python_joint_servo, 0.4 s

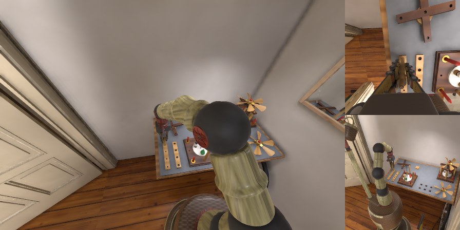R joints -29 6 33 93 0 48 19, 502 262 112, 0 0 -100, 17 -98 0, 15. Torso joints 173. Base. Camera 57 196 825, 69 1 -72, 2 -100 0
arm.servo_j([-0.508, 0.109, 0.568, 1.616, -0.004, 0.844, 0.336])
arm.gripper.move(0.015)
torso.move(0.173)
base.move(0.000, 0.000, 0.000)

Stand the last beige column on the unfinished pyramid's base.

arm.servo_j([-0.507, 0.095, 0.553, 1.615, -0.004, 0.874, 0.335])
arm.gripper.move(0.000)
